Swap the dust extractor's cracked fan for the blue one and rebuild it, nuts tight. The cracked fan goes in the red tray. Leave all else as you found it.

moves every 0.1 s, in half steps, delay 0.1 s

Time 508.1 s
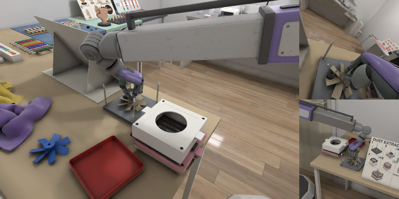C535 R487597396500600500594500533001t515538622i524559622m506551623r492531579l482532571e485542375

Ri500498500
Ri500496499
Ri500495499
Ri500496499
Ri500496499
Rt500508497i499498499m500497498r500500499l501500500
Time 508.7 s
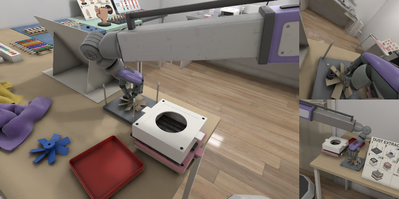C535 R487597396500600500594500533000t515537622i524554621m506551623r492531579l482532571e485542375

Rt501516494i499495498m500493496r500499496l501500497
Rt502522490i498493497m499488494l502499496
R503496501500480500500r500499496
R505496501500440500500m499494497r500499496l502499496
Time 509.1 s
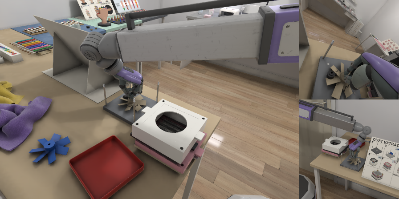C535 R487598396500600500594500533000t515542621i523549619m506545620r492531576l482532568e485542375

R507498503500408500500t502513494i500499500m500498499r500499496l501499496
R505498501500394500500t501508498i500501501m500501501r500499496l501499496
R505498501501392502500t500505499i500502501m500503502r500499496l500500498
R507498503501392502500m500502501r500500497l500501500
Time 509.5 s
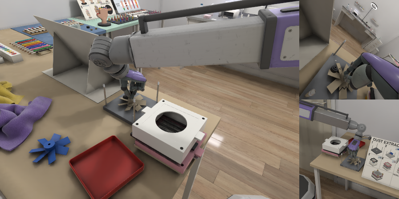C535 R487597396500600499561500579000t516542621i523551620m506543620r492529572l483530563e496541365

R505498501501394502500t499505498r500501499l500501502
R505498501501392502500
R504498502501392502500i500499500
R504498502501392502500r499500500
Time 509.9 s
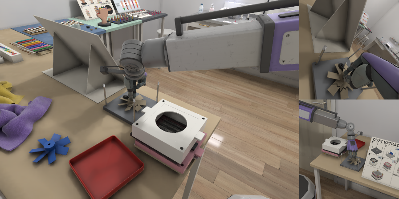C535 R487597396501600499478501598000t517542621i523553621m505544621r492530571l483531563e521540363

R504498502499396503500l500501502
R505498504499404503500t499506498i500498500m500500501
R503498505500408504500
R503498505499410503500r500500499l501500501
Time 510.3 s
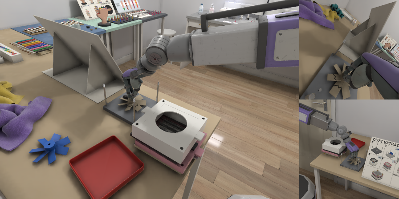C535 R487597396502600499423502564000t517543621i523553621m505545621r491530572l482531564e531540370

R503498505499408503500
R501498506499402503500
R500498504498396504500
R500498504497394502500
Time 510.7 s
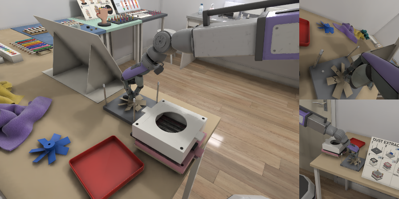C535 R487597396501600501400501501000t518543621i524553621m505545621r491530572l483531564e535540386

R499498505498394501500
R498498504498392501500
R499500503497392499500t498505498
R499500503497392499500
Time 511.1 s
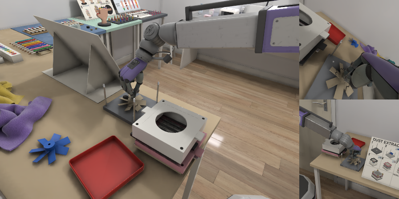C535 R487597396500600501428501431000t518543621i524553621m505544621r492530572l483531564e524541403

R498498501497394499500
R498498501499394498500
R498500501499394498500
R497496499499424498500t498506498i499497499m500499500
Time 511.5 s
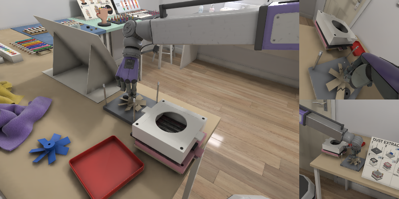C535 R488597397500600501497501400000t518543621i524553621m505544621r492530572l483531564e505541410

R499490498499464498500
R501484497
R500480500t499505498m500502500
R501478502t499505498m500503500r500500499
